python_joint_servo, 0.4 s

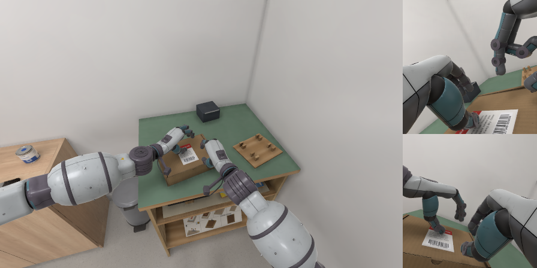R joints 12 24 -28 122 -11 -38 43, 625 -41 985, 62 31 -72, 74 7 67, 18, tips 21 31 153, 23 85 155, 9 54 93. L joints 60 47 -80 105 -30 -20 99, 712 31 966, 50 -45 -74, -63 39 -67, 50, tips 19 -23 153, 30 -93 155, 6 -93 155. Torso joints 560. Base. Head -3 42. Camera 123 -4 1547, 74 -4 -67, -5 -100 0
right.servo_j([0.211, 0.412, -0.483, 2.133, -0.186, -0.660, 0.757])
right.gripper.move(0.018)
right.move_thumb(0.021, 0.031, 0.153)
right.move_index(0.023, 0.085, 0.155)
right.move_middle(0.009, 0.054, 0.093)
left.servo_j([1.050, 0.829, -1.398, 1.826, -0.532, -0.355, 1.736])
left.gripper.move(0.050)
left.move_thumb(0.019, -0.023, 0.153)
left.move_index(0.030, -0.093, 0.155)
left.move_middle(0.006, -0.093, 0.155)
torso.move(0.560)
base.move(0.000, 0.000, 0.000)
head.move(-0.051, 0.732)

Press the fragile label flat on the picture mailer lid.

right.servo_j([0.270, 0.555, -0.426, 2.163, -0.024, -0.675, 0.773])
right.gripper.move(0.043)
right.move_thumb(0.021, 0.012, 0.153)
right.move_index(0.021, 0.103, 0.155)
right.move_middle(0.008, 0.054, 0.093)
left.servo_j([1.023, 0.836, -1.413, 1.885, -0.547, -0.409, 1.729])
left.gripper.move(0.065)
left.move_thumb(0.021, -0.008, 0.154)
left.move_middle(0.006, -0.093, 0.154)
